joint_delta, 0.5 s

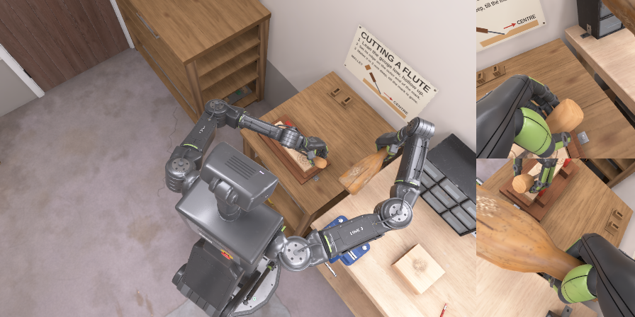R joints 95 37 -85 52 101 -94 -56, 572 -311 1087, -16 -37 -92, 24 89 -40, 0, tips 15 46 121, 22 49 125, 4 42 123, -12 47 122, -27 47 109. L joints 73 19 -85 101 46 -58 75, 477 -103 981, -11 -35 -93, -94 35 -2, 32, tips 15 -20 124, 21 -68 125, 4 -66 125, -12 -62 121, -27 -63 109. Torso joints 479. Base. Camera -173 -203 2278, 33 26 -91, 59 -81 -2

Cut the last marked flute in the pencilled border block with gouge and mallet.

R501493501485505489495500t509535478i495466478m502491494l500501500 L500501501499501500498485t503461486i499523491m501508497r500504498l500500500 B500500500
